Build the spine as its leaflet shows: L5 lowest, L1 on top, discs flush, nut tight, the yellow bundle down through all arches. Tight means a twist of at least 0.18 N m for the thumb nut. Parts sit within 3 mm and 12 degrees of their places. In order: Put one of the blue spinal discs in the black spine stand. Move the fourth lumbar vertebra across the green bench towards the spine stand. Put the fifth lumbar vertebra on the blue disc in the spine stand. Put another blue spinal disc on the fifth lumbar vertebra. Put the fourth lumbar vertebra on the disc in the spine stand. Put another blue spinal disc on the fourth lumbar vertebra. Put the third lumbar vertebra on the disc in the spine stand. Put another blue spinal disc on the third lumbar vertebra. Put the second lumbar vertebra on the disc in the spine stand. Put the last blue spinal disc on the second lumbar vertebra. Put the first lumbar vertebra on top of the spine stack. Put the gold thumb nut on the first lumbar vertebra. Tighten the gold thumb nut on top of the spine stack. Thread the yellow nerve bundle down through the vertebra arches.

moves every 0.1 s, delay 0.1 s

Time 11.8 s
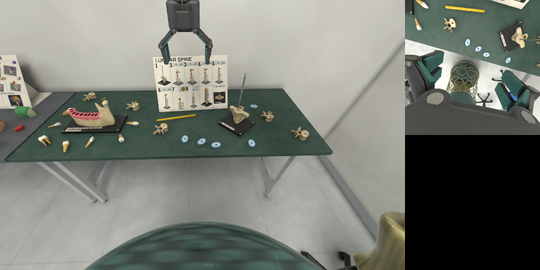C545 R491544379500600500600500501112e582465304 E499546

hold
B500500502
B500500508
B500500517
R499500500 B500500525
R498500500 B500500533
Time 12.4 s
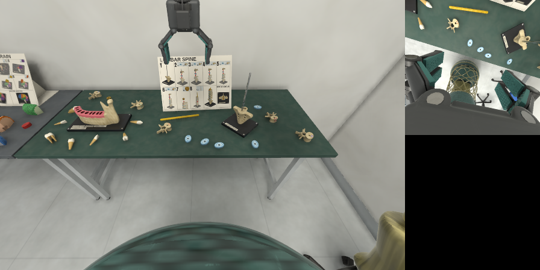C545 R491544379500600500600500501111e583465303 E499546

B500500541
B500500548
B500500555
R499500500 B500500561
B500500566
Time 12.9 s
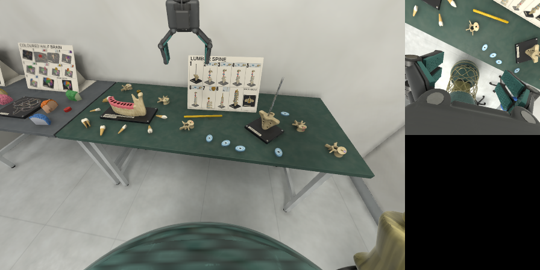C545 R490544379500600500600500501111e584465302 E499546

R498500499 B500500571
B500500575
B500500578
B500500581
B500500583
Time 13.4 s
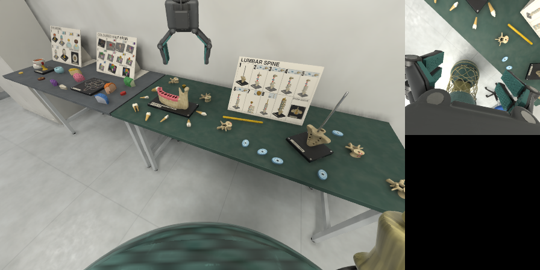C545 R490544379500600500600500501111e584465302 E499546

B500500583
B500500583
B500500582
B500500580
B500500577
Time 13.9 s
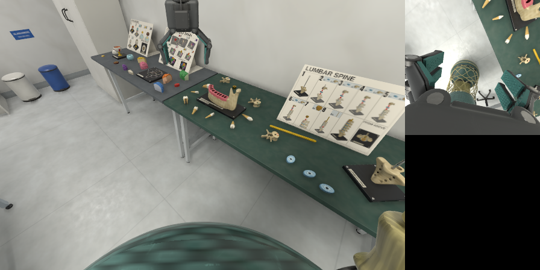C545 R490544379500600500600500501111e584465302 E499546

B500500574
B500500569
B500500564
B500500559
B500500553
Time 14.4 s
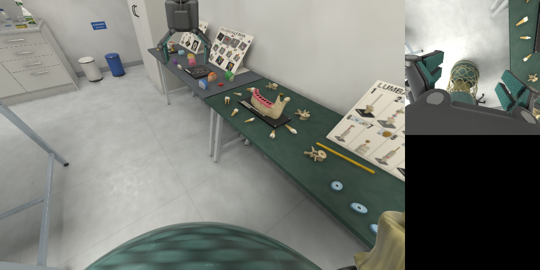C545 R490544379500600500600500501111e583465302 E499546

R501500500 B500500545
B500500537
B500500530
B500500522
B500500514
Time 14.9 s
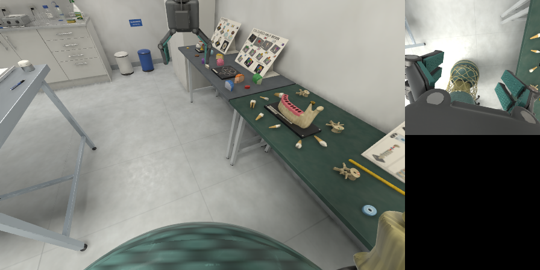C545 R490544379500600500600500501111e582465303 E499546

R502499500
B504500501
B511500499
B519500499
R499502502 B527500499
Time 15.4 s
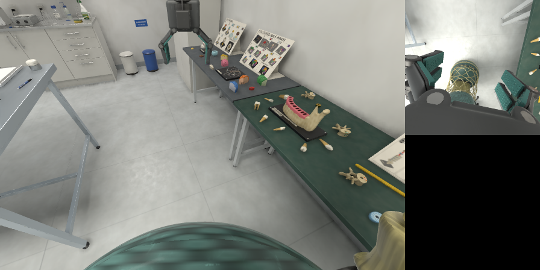C545 R491544379500600501600500501111e582465303 E499546

B535500499
B542500499
B548500499
B554500499
B559500499
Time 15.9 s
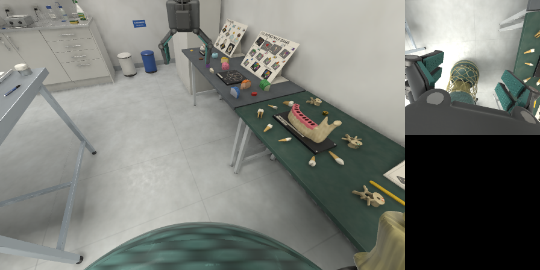C545 R491544379500600501600500501111e582465301 E499546

B563500499
B567500499
B570500499
B571500499
B572500499
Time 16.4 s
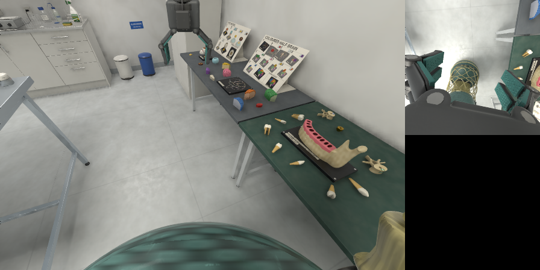C545 R491544379500600500600500501111e582465304 E499546

B571500499
B570500499
B568500499
B565500499
B560500499
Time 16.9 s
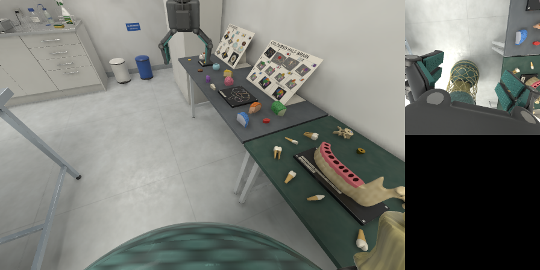C545 R491544379500600500600500501111e582465300 E499546

B555500499
B550500499
B544500499
B537500500
B529500500
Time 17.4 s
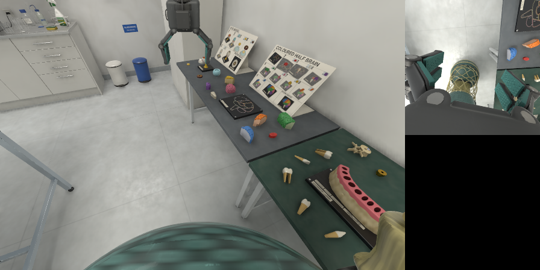C545 R491545379500600500600500501111e582465302 E499546

B522500500
B514500500
B505500499
B501500496
B500500490
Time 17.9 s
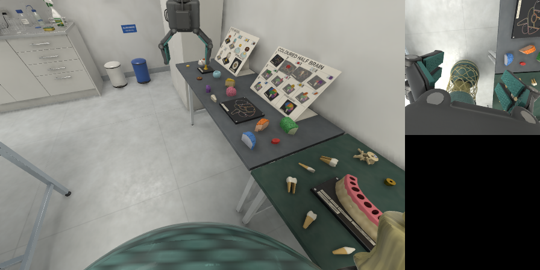C545 R491545379500600500600500501111e582465304 E499546

B499500482
B499500474
R501499499 B499500466
B499500459
R501500500 B500500453
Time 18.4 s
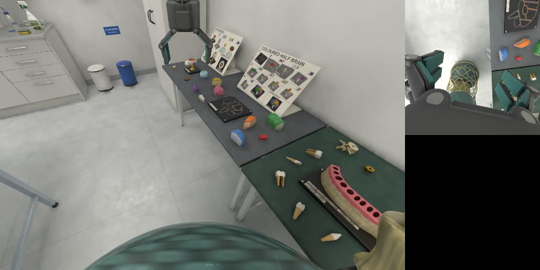C545 R491544379500600500600500501111e581465305 E499546

B500500447
B499500441
B499500435
R501499499 B500500430
B500500426
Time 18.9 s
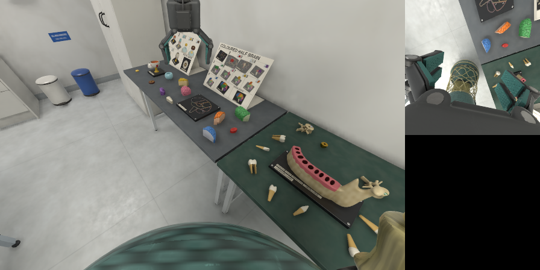C545 R491544379500600500600500501111e580465306 E499546

B499500423
B499500420
B500500418
B500500417
B499500416
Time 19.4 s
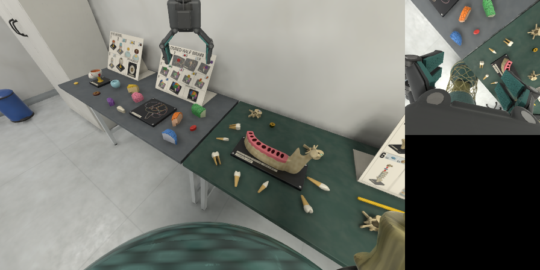C545 R491544379500600500600500501111e580465306 E499546

B499500416
B500500417
B500500419
B499500421
B499500424
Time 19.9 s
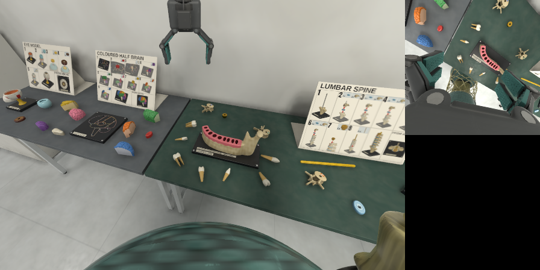C545 R491544379500600500600500501111e582465304 E499546

B500500427
B500500432
B500500437
B500500442
B499500448
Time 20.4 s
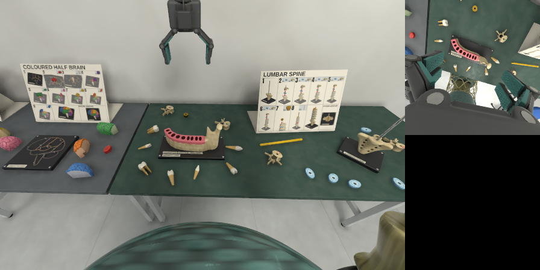C545 R491544379500600500600500501111e582465304 E499546

R499500500 B499500454
B500500461
R498500500 B500500469
B500500476
B500500483
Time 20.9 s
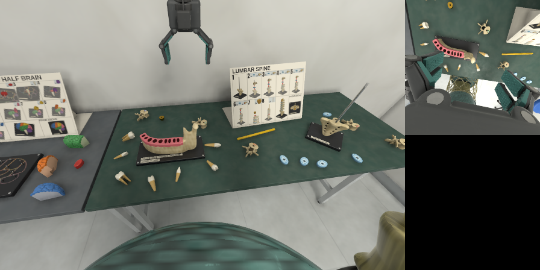C545 R491544379500600500600500501111e581465305 E499546

R498500499 B500500491
R498500500
hold
hold
hold
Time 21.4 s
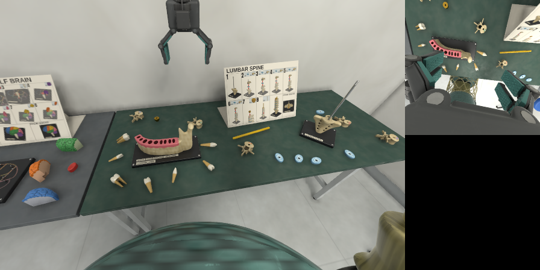C545 R490544379500600500600500501111e582465304 E499546

E499499
E491490
E482479
E479476
hold
hold
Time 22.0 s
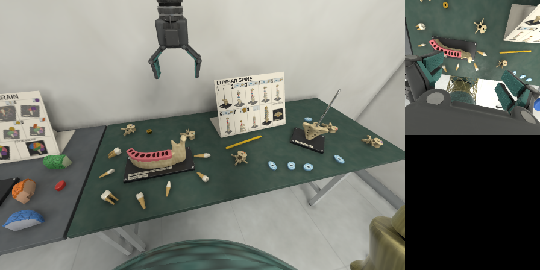C542 R482545377500600500600500506111e578466308 E496542

hold
hold
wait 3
R508500503501500500500
R517500507502500500500
R531499512504501501500
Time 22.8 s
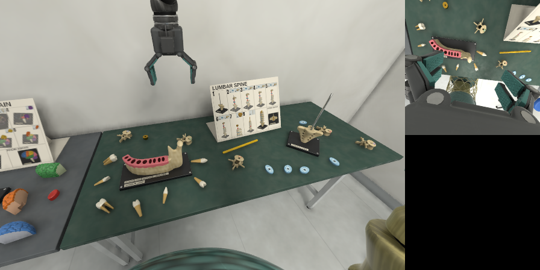C540 R480546377500600501600500509111e577466309 E494540

R541499516506501501500e532502491
R547500518506501500500e536504491
R548500519506500500500e536505490
R548500519506500500500e535505488
R549500519506501500500e534506488
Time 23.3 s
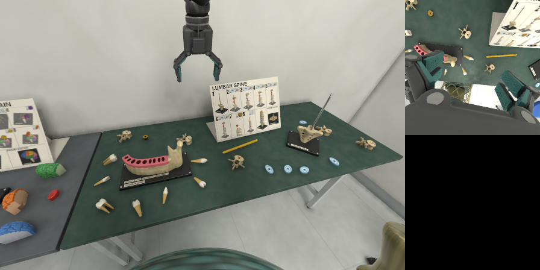C540 R501546386499599510600500508111e593468304 E494540

R550500519506501500500e534508489
R550500520505501500500e533509489
R549499520505501500500e531510490
R549499519505501500500e531511490
R549500519505501499500e530512491
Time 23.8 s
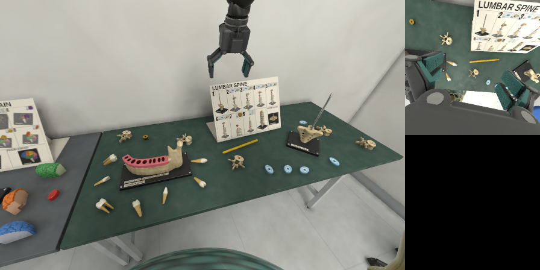C540 R528546396498598520600501507111e612473299 E494540

R549500519505501499500e528513492
R548499519504501500500e527514492
R549499519504500500500e526514493
R549500519504500499500e524515493
R549500519504501499500e523515494
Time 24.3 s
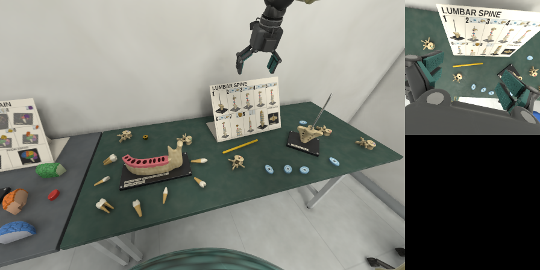C540 R555546406498596528600501506111e628481294 E494540

R548500519503501500500e522516495
R548499519504501500500e521515495
R549500519504501500500e520516495
R549500519504501499500e519516496
R548502519504500499500e518517498
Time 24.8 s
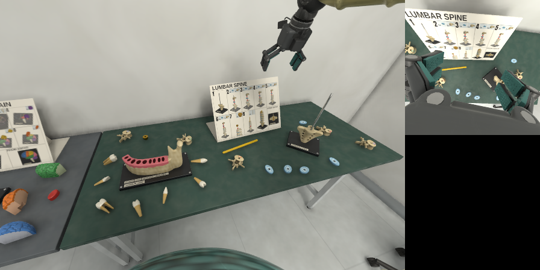C540 R582546417498594534600501505111e640490291 E494540

R548504519504500499500e517517498
R548509519504501500500e517518499
R547512518504501500500e517519500
R545517518504501500500e516520500
R544521518505501499460e515521501
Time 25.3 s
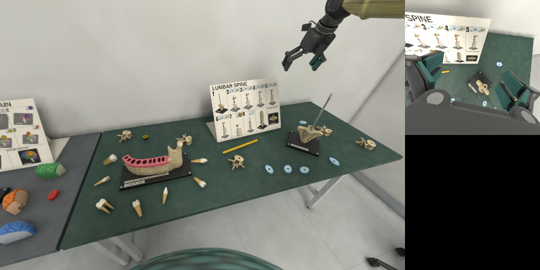C540 R606549426498592540600501505111e650500291 E494540

R542525516505501499460e516522501
R539529515504501500460
R536534514504500500500
R534537514505500500500
R530539512504501500500e513524502
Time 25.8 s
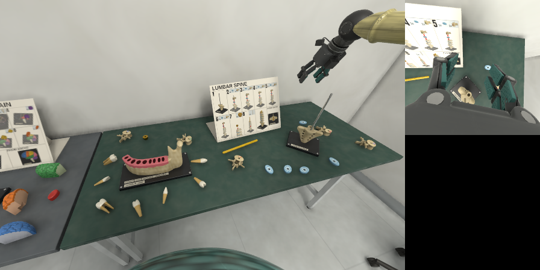C540 R631564436498588547600500504068e658512291 E494540

R528542510504501499500e512524503
R525544510504501499500e511523502
R523545509504501500500e510523503
R522546508504500500500e509523504
R522546509504500500500e508522504
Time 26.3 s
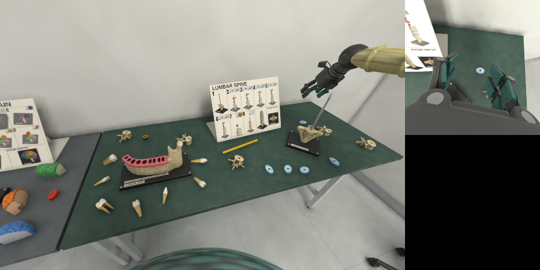C540 R647587442499585553600500503068e664525293 E494540

R521546509504501500500e507522506
R521545508504501500500
R519541507504500500500
R516534506503500500500
R511523505
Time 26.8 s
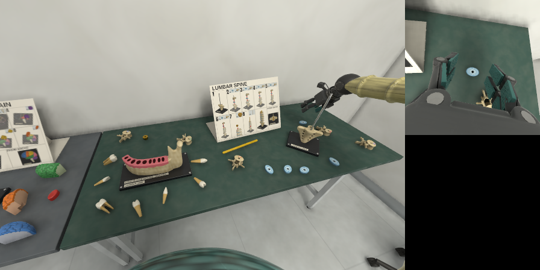C540 R659612446499582558600500502068e667536296 E494540

R505514503502500500500
R500505501
R497499500
hold
R496498500
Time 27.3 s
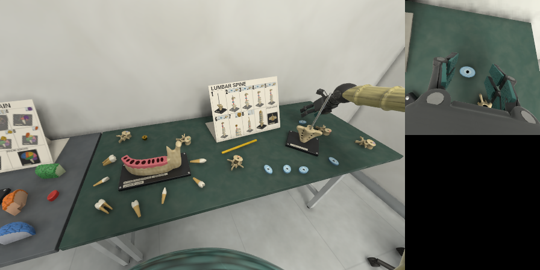C540 R661620448498580560600501502068e665539298 E494540

R497499500
R497506503500499499500
R496514506500497500500e500514509
R496523510500496500500e499520513
R500528510500496500500
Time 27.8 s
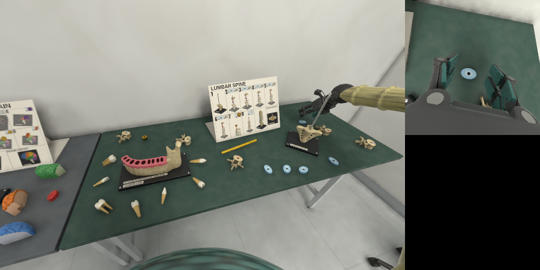C540 R660621449498580560600500504068e664540300 E494540

R501523507500497500500
R502516502
R502510500
R501505500501500500460
R498502500500500500460
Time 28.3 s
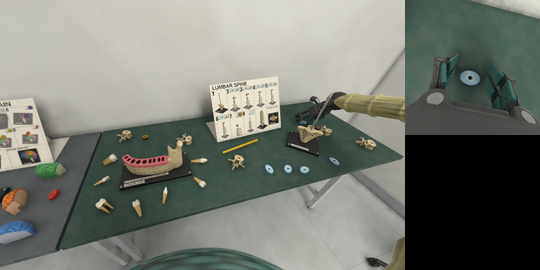C540 R662632453495580559600500509068e665546306 E494540

R497501499500500500460
R498500500500500500460
R498500500500500500490
R498500500500500500490
R499500499500500500490
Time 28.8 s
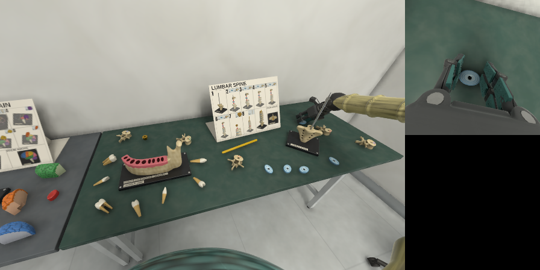C540 R661633453495580559600500509045e664546306 E494540

hold
hold
hold
R501500499
hold
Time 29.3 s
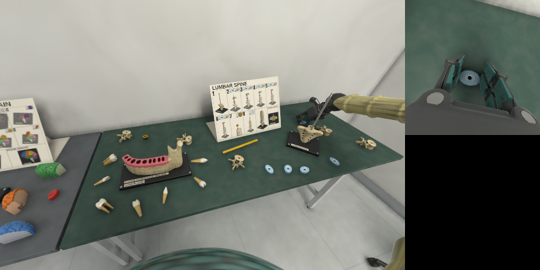C540 R662633453495580559600500509045e666546306 E494540

R501500499
hold
hold
hold
R499492499
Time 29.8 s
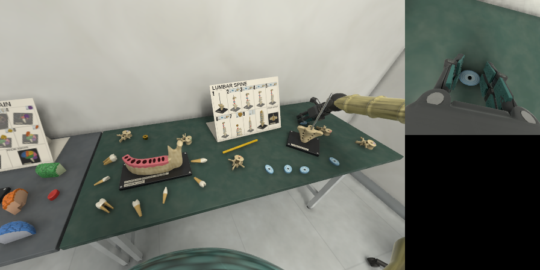C540 R662633453495580559600500509045e666546306 E494540

R499482499
R498467499500501500500
R496455499500502500500e500483491
R494448496500503499500e501482488
R492447493500503499500e502483486
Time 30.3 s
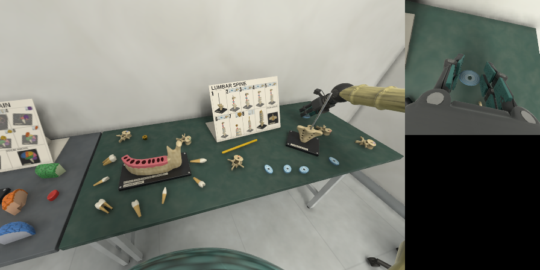C540 R661619452496580560600500506045e665541302 E494540

R489448489500504500500
R487449486500504500500
R486450483500505500500
R484453480499505500500e502484481
R483456476499506499500e503486479
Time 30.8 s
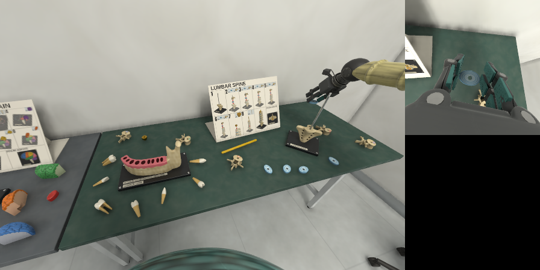C540 R655592445501580561600501498045e664530292 E494540

R482459474499506500500
R481462472499506500500
R481464470499507500500
R481466469499508500500e501485476
R482467467499508501500e502490478
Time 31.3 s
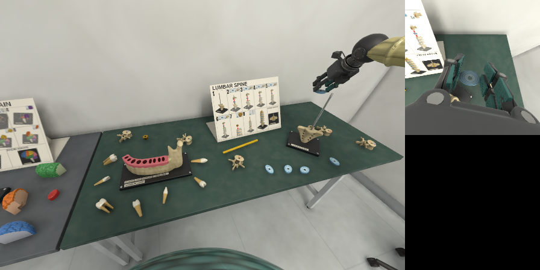C540 R647570430509580560599500486045e668520279 E494540

R481468467499509501500e511512482
R481467465499511500500e517530489
R485470465499514500500e515530495
R490475466500516500500e510522497
R495486472500516500500e507517500
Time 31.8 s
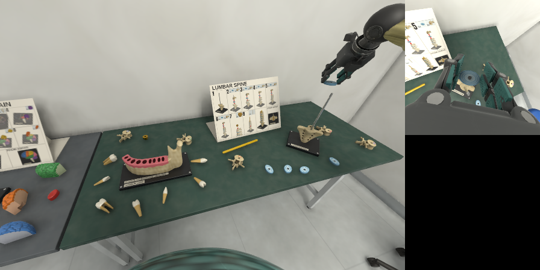C540 R637553411520580557594501466045e673527271 E494540

R501496480499514499500e504512503
R504502490499510499500e502509505
R504505496499507500500e502508504
hold
hold
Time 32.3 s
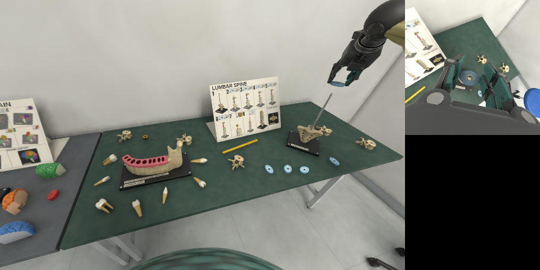C540 R639552404531580551585500448045e676535271 E494540

hold
hold
R499500500
hold
R498499500
R497499500
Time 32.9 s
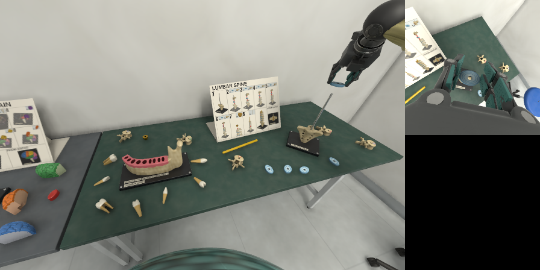C540 R638552404531580551585500448045e676535272 E494540

R498499500
hold
hold
R499506498e504512501
R499513497e506522504
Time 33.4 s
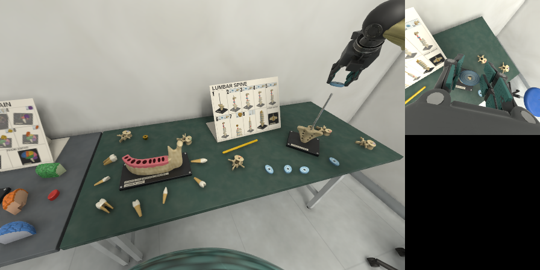C540 R638552404531580551585500448045e676534272 E494540

R500516498e506524505
R499515499e505520503
R498512499e504516502
R498509498e503512501
R499506499e502509501
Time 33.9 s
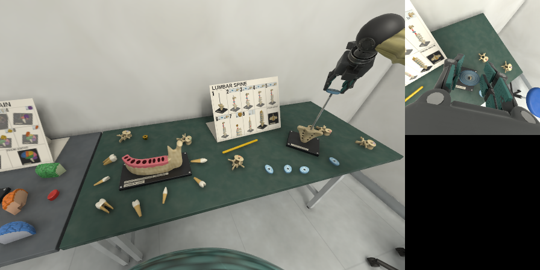C540 R638560403531580551586500448045e678545273 E494540

R499505500e501508503
hold
hold
hold
hold
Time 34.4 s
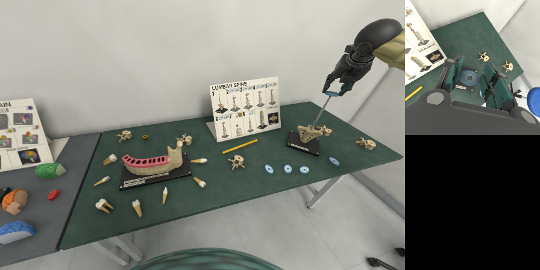C540 R638562403531580551586500448045e679548274 E494540

R499500500
R499504500
R499511500e502510501
R499522499e504518500
R500534499e505521497
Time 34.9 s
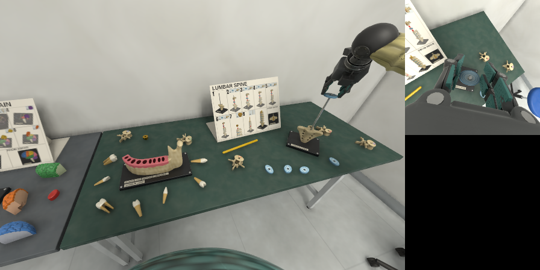C540 R638565403531580551585500448045e680550274 E494540

R499540500
R499542499
R499542499
R499542499
R500541499
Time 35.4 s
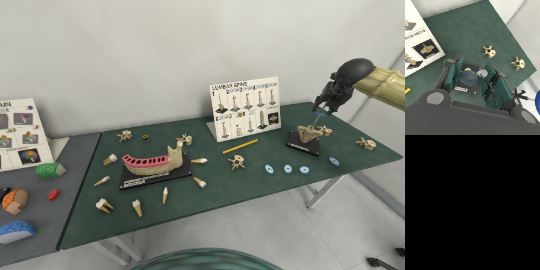C540 R638587403531580551586500448045e682559272 E494540

R500541499
R499534499
R499526499
R500516499
R500510499
